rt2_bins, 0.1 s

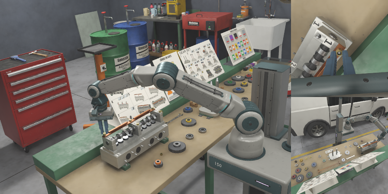R 385 -577 190, 0 1 -100, 67 -75 -1, 12. Base. Camera 1106 508 906, -63 -67 -40, -70 71 -9

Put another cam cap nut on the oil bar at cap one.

0 128 129 128 127 129 86 255 128 128 128
